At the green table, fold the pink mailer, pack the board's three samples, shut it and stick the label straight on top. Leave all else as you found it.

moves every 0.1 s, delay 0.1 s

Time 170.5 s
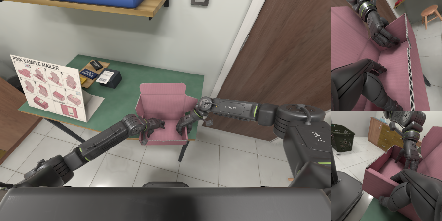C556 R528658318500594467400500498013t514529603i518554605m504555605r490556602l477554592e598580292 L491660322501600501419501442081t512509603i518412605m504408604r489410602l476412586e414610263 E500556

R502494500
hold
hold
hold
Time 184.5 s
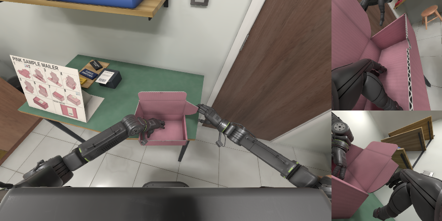C556 R543637332441560555457420541059t513503604i517575605m504575605r490576602l477577591e613600242 L490660322501600502419502442081t512510603i518413605m504409603r489410602l476412586e413610262 E500556

R472486477492520493500
R469485484491520492500i501501500
R467484491489519492500
R466484499489517493500
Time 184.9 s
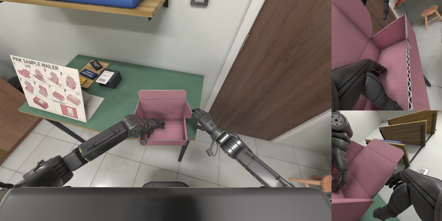C556 R536633325458568560462426556059t513503604i517574606m504575605r490576602l477577591e604607226 L490661322501600502419502442081t512510603i517413605m504409603r489410602l476412586e413610262 E500556

R465485507489515494500i502503499
R466488515489512495500i502504499
R469491518491510496500
R478494515494506497500i502505499
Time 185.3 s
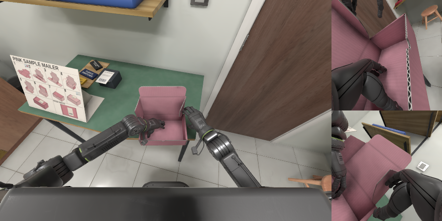C556 R527629325473578557468437570059t513503604i517573605m504575605r490576602l477577591e586618222 L490661322501600502419502442081t511510603i517413605m504409603r489410602l476412586e413610262 E500556

R493498505499501499500
R514504492505494502500i501504500
R532510483510489504500i501504500
R543514481512486506500i500503500
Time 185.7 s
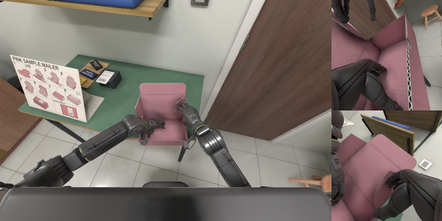C556 R523628327477580555469440574060t513503604i519576605m504575605r490576602l477577591e581621224 L491660322501600501419502442081t512510603i517413605m504408603r489410602l476412586e414610262 E500556

R548513481511487506500
R550509479508491505500i499500500
R545505479i499498501
R530503484i499497501
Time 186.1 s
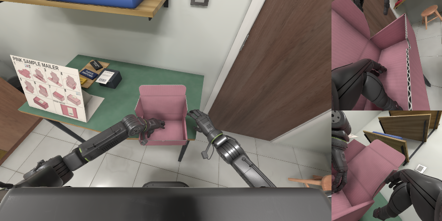C556 R537632321464571561464430561061t513503604i519579605m504575605r490576602l477577591e601609219 L490661322501600502419502442081t512510603i517413605m504409603r489410602l476412586e413610262 E500556

hold
R504501498500499500500
hold
hold
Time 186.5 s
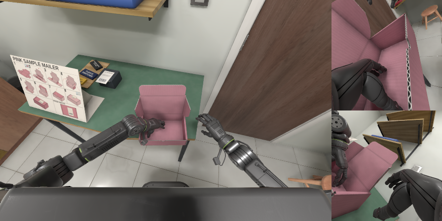C556 R545632317462570561464428559060t513503604i518576606m504575605r490576602l477577591e607603215 L490661322501600502419502442081t511510603i517413605m504409603r489410602l476412586e413610262 E500556

hold
R505500501 L498505499498497500500
R511500501 L500500499498493499500
R517500501 L505499499497488497500
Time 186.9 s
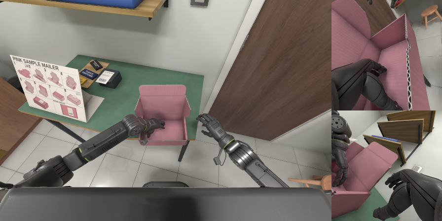C556 R545632317462570561463428559060t513503604i518576606m504575605r490576602l477577591e607602216 L491660322501600501419502441081t511510603i517413605m504408604r489410602l476412586e413611262 E500556

R518500500 L509498500497483496500
R513500499 L513498500496479494500
L515498500496477493500
R503500499 L516499499497476493500
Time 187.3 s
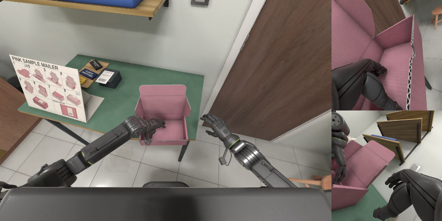C556 R550632317462570561463428559060t513503604i518576606m504575605r490576602l477577591e611599215 L493660321505600499429503430081t512510603i518413605m503411605r489410602l476412586e416613258 E500556

L516499499497476493500t501499501i500499500m500501500r500502500l500501500
L515500500497477494500t501501500i500498499m500499500r500500499l500499500
L514499503498479494500
L510499509499484496500r500499500l500500501
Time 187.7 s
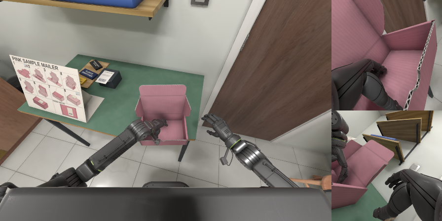C556 R551632317462570561463428559060t513503604i518576606m504575605r490576602l477577591e611598215 L499660321513599497449504414081t512510603i518412605m503411605r489411602l477413586e424619253 E500556

L507500516499490497500l500500501
L503500525
L502500532
L500499537l500499500
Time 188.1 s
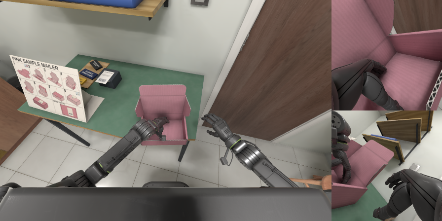C556 R551632317462570561463428559060t513503604i518576606m504575605r490576602l477577591e611598215 L502660326518598497462504408081t513511603i518411604m503410605r489410602l477414586e431621253 E500556

L500499540
L499499540l500499499
L500499538
L500499534
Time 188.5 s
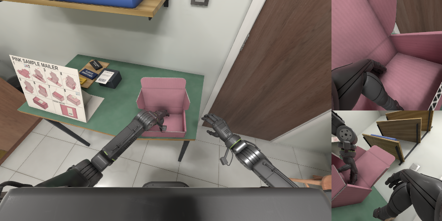C556 R551632317462570561463428559060t513503604i518576606m504575605r490576602l477577591e611598215 L502660337518598497462504408081t513511603i518411604m503410605r489410602l477414587e434619262 E500556

L499499528
L499499519
hold
hold
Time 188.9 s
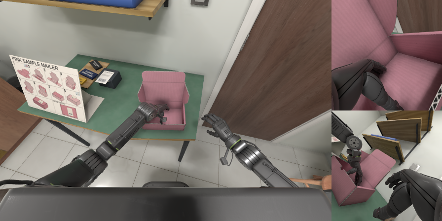C556 R551632316462570561463428559060t513503604i518576606m504575605r490576602l477577591e611598214 L502660347518598497462504408081t513511603i518411604m503410605r489411602l477414587e438617269 E500556

Lr500499499
hold
Lr500498499
Lr500498500
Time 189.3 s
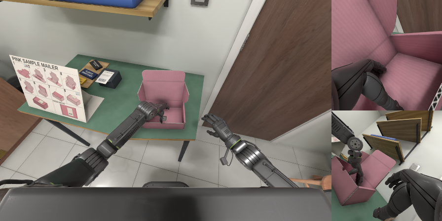C556 R551632316462570561463428559060t513503604i518576606m504575605r490576602l477577591e611598214 L502660348518598497462504408081t513511603i518411604m503410605r490411602l477414587e438616269 E500556

hold
R499499498 L499499498
L499498497
Lr500501500
R499499498
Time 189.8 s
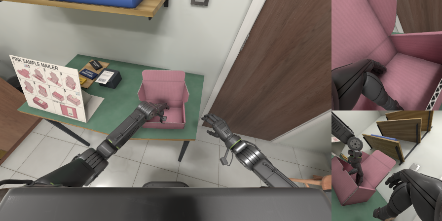C556 R551632316462570561463428559060t513503604i518576606m504575605r490576602l477577591e611598214 L502659348518598497462504408081t513511603i518411604m503410605r490409602l477414587e438616269 E500556

hold
L499500499
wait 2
R500499499497499500500t500495500i500505500m500505501r500505500l500504498 L499488490
R501499500494498500500t500491500i500509500m500510501r500508500l500507497 L499475482
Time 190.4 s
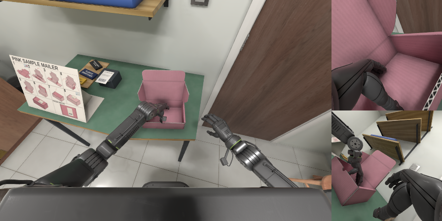C556 R551632316462570561463428559060t513503604i518576606m504575605r490576602l477578591e611598214 L502659348518598497462504408081t513511603i518411604m503410605r490410602l477414587e438616269 E500556

R501498500492496500500r500508500 L498457479
R501498500491496499500 L496446482501499500500
R501497500490496500500 L485447483501497501500
R501498500490496499500 L472456481502494502500
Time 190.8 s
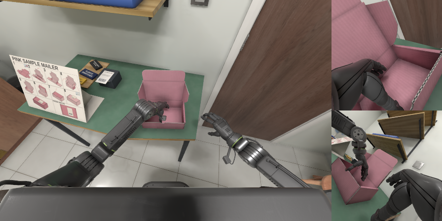C556 R551632316460574553461433563078t513494604i518585606m504585606r490585602l477584588e615594218 L501647342518598498463505407081t513511603i518411604m503410605r490410602l477414587e435617267 E500556

R500498500490495500500 L456470475503490503500
R500498500490495499500 L444482470503487504500e459499467
R500497500490495500500 L436489467504485505500e454496460
R501497500490496499500 L432493466504486505500
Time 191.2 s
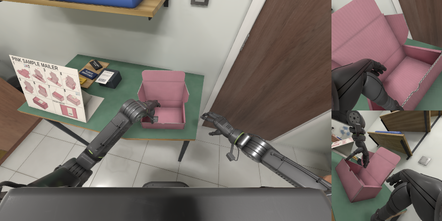C556 R552632316457580543457441568078t513494604i518585606m504585606r490585602l477584588e621588225 L488637335515599503473507404081t513511603i518411604m503410605r490410602l477414587e426617261 E500556

R501498500490496500500 L431494467503488504500
R501498500490496500500 L430495468503490504500
R501498500490495500500 L430495468502491503500
R501498501490495499500 L430496468502492503500
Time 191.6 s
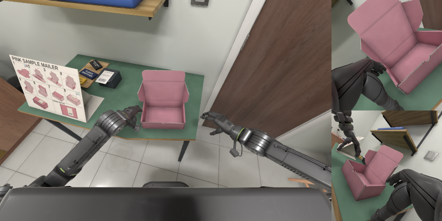C556 R552631316456584532454448572078t513494604i518585606m504585606r490585602l477584588e626580233 L467635325510599509485510402081t513511603i518411604m503410605r490410602l477414587e410613247 E500556

R501498501490495499500 L429496468502492503500
R502498500490496499500 L430496469502492503500
R502498500491496500500 L433495470502492503500
R503498499491496500500 L436495471502492503500
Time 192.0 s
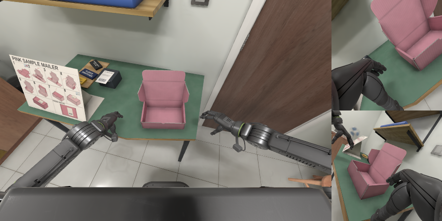C556 R552631316455587520450457575078t513494604i518585606m504585606r490585602l477584588e629571242 L445634316507599512494512401081t513511603i518411604m503410605r490410602l477414587e395601231 E500556

R502499500491496500500 L437495471502493503500
R503499500490496499500 L435495470503492503500
R502499500490496499500 L433495470503492504500e499462444
R503499499490496499500 L432495469503491504500e514477440
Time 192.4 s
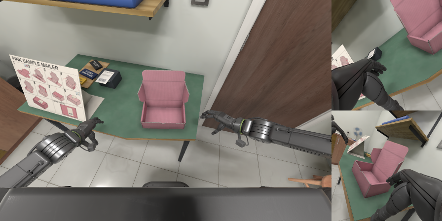C556 R552631316454588509447464577078t513494604i518585606m504585606r490585602l477584588e630562251 L425633307503599515501515401081t513511603i518411604m503410605r490410602l477414587e386585216 E500556

R504499499492497499500 L444496474502493504500e518489451
L464497483
L482498491
hold
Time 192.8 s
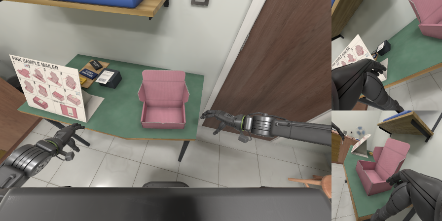C556 R554631316454589501444470577078t513494604i518585606m504585606r490585602l477584588e629554258 L409632301499599517507517402081t513511603i518411604m503410605r490410602l477414587e389578200 E500556

hold
hold
hold
L500500499 B500505503
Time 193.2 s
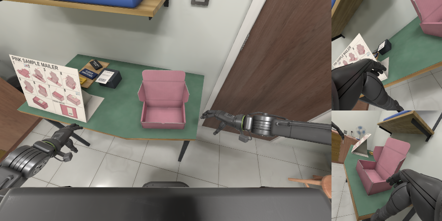C556 R554631316454589500444471578078t513494604i518585606m504585606r490585602l477584588e629553258 L408631300499599517508517402081t513511603i518411604m503410605r490410602l477414587e390578199 E500556

B499516509
B497530518
B496543525
B495553531
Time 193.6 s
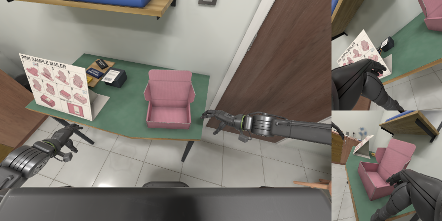C556 R552631316454589500444471577078t513494604i518585606m504585606r490585602l477584588e629553257 L407631300498599517508517402081t513511603i518411604m503410605r490410602l477414587e390578200 E500556

B494559535
B493560536
B494558535
B495552531
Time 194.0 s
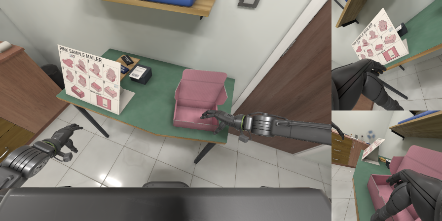C556 R554631316455589500444471577078t513494604i518585606m504585606r490585602l477584588e634553257 L409632300499599517508517402081t513511603i518411604m503410605r490410602l477414587e394578200 E500556

B496542525
B497530517
B498515509
hold
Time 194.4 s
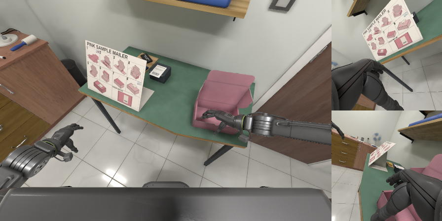C556 R555630316455589500444471577078t513494604i518585606m504585606r490585602l477584588e632553258 L409632300499599517508517402081t513511603i518411604m503410605r490410602l477414587e393578199 E500556

hold
hold
hold
hold
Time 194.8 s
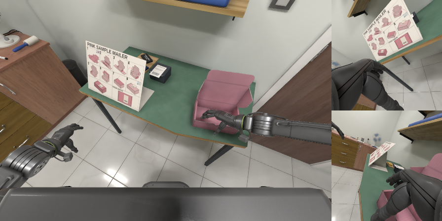C556 R553631316454589500444471577078t513494604i518585606m504585606r490585602l477584588e628553258 L408631300498599517508517402081t513511603i518411604m503410605r490410602l477414587e389579199 E500556

hold
hold
hold
R483491511498505500500
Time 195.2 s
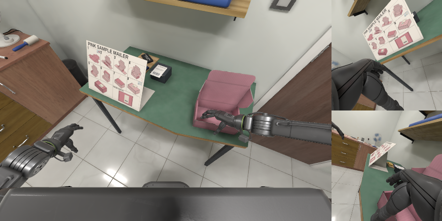C556 R554631316454589501444471577078t513494604i518585606m504585606r490585602l477584588e629553259 L408632300499599517508517402081t513511603i518411604m503410605r490410602l477414587e390578199 E500556

R465482523496510500500
R449475533494514500500
R444472537493517500500
R442471539493518500500e475519545
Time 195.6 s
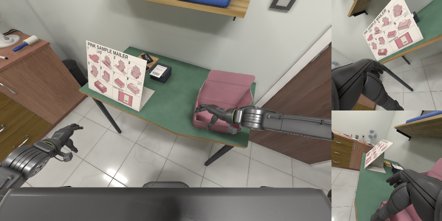C556 R543626323455589501451475584078t513494604i518585606m504585606r490585602l477584588e627556263 L408632300498599517508517402081t513511603i518411604m503410605r490410602l477414587e390578199 E500556

R442471539493518500500
R444473541493518500500
R448477543494519500500
R459489550494521500500
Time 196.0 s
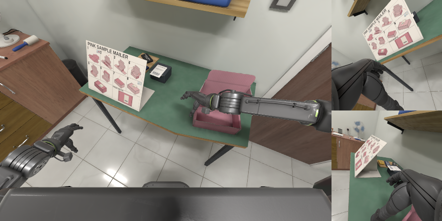C556 R526618336456590502468483593078t513494604i518585606m504585606r490585602l477584588e619561278 L408631300498599517508517402081t513511603i518411604m503410605r490410602l477414587e390578199 E500556

R470502557495522500500
R481513563496524499500e453516537
R487520567497525499500e451515534
R490522569497525499500
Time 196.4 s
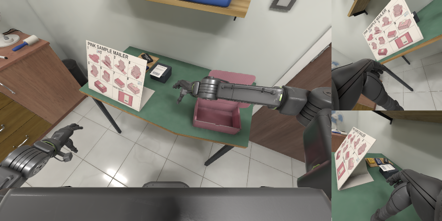C556 R516618354457590506490489599078t513494604i518585606m504585606r490585602l477584588e605565292 L409631300498599517508517402081t513511603i518411604m503410605r490410602l477414587e390578199 E500556

R491524570497525499500
R491524570497525499500
R491524570497526499500e430514524
R492524570497526498500e420512521
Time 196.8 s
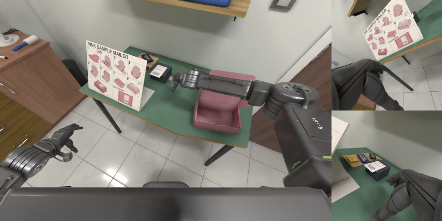C556 R513626376460591513516493598078t513494604i518585606m504585606r490585602l477584588e589570301 L409631300498599517508517402081t513511603i518411604m503410605r490410602l477414587e390578198 E500556

R492523566498525498500e411509516
R495516548499518499500
R498508527500511499500
R501502510
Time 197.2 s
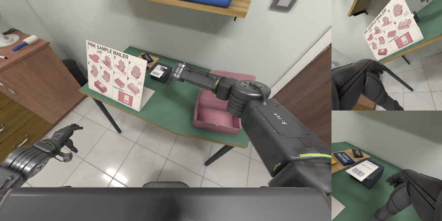C556 R511633395465592518540497592078t513494604i518585606m504585606r490585602l477584588e561573307 L409632300499599517508517402081t513511603i518411604m503410605r490410602l477414587e391578198 E500556

hold
hold
hold
hold
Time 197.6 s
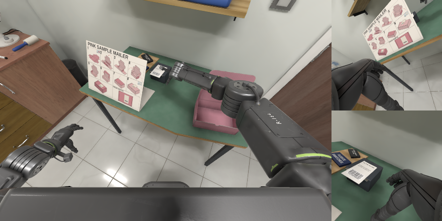C556 R511633397466592519541496591078t513494604i518585606m504585606r490585602l477584588e559574307 L409632300499599517508517402081t513511603i518411604m503410605r490410602l477414587e390578198 E500556

B504501500
B511503501
B520506502
B528508503
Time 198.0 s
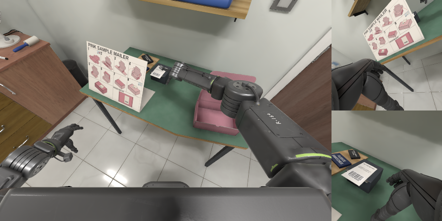C556 R511633397466592520541496591078t513494604i518585606m504585606r490585602l477584588e559574308 L408631301498599517508517402081t513511603i518411604m503410605r490410602l477414587e390579199 E500556

B535510504
B542512504
B548515505
B553516505
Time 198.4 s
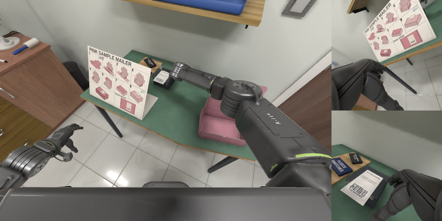C556 R511633397466592520541496591078t513494604i518585606m504585606r490585602l477584588e560574305 L408632300499599517508517402081t513511603i518411604m503410605r490410602l477414587e391579197 E500556

B557517506
B560517506
B562518506
B563519506
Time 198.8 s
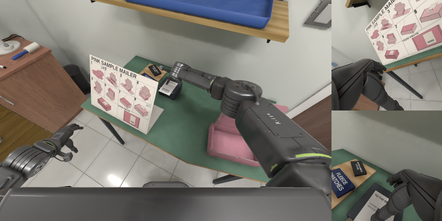C556 R511633397466592520541496591078t513494604i518585606m504585606r490585602l477584588e560574304 L409632300499599517508517402081t513511603i518411604m503410605r490410602l477414587e391578196 E500556

B563519506
B561518506
B558517505
B554516505
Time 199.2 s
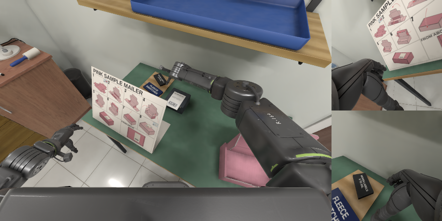C556 R511633396466592519541496591078t513494604i518585606m504585606r490585602l477584588e561573304 L409632300499599517508517402081t513511603i518411604m503410605r490410602l477414587e392578195 E500556

B550515505
B544513505
B537511504
B530509503
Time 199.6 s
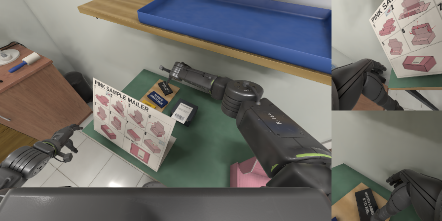C556 R511633396466592519541496591078t513494604i518585606m504585606r490585602l477584588e561573304 L409632299499599517508517402081t513511603i518411604m503410605r490410602l477414587e391578195 E500556

B523506502
B514504501
B506502500
hold
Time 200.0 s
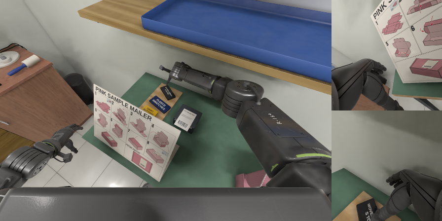C556 R511634396466592519541496591078t513494604i518585606m504585606r490585602l477584588e560573306 L409632299499599517508517402081t513511603i518411604m503410605r490410602l477414587e391578196 E500556

hold
hold
hold
hold
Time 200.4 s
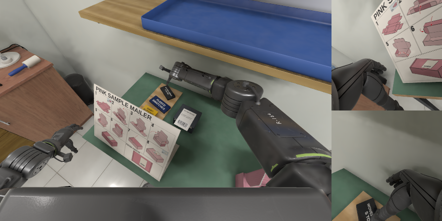C556 R511633397466592520541496591078t513494604i518585606m504585606r490585602l477584588e559573308 L409632300499599517508517402081t513511603i518411604m503410605r490410602l477414587e391578198 E500556

hold
hold
hold
R490506479498507499500
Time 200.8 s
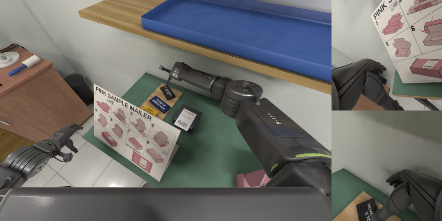C556 R511633397466592520541496591078t513494604i518585606m504585606r490585602l477584588e559573307 L409632300499599517508517402081t513511603i518411604m503410605r490410602l477414587e391578198 E500556

R480513460497513498500
R471519443496519497500
R468521436496521497500e488516494
R467521434495522497500e479516493
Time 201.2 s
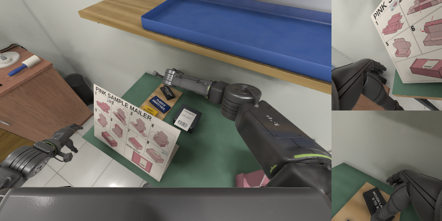C556 R505637385471593521553498585078t513494604i518585606m504585606r490585602l477584588e560576306 L409632300499599517508517402081t513511603i518411604m503410605r490410602l477414587e391578198 E500556

R468520437495521497500e473516492
R477514453496516498500
R487508472
hold
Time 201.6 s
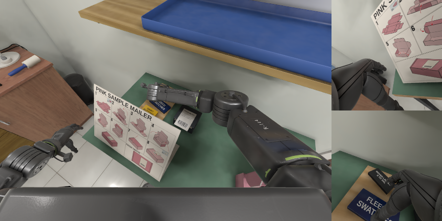C556 R496643368478595522569500572078t513494604i518585606m504585606r490585602l477584588e554581304 L409632300499599517508517402081t513511603i518411604m503410605r490410602l477414587e391578198 E500556

hold
hold
hold
hold
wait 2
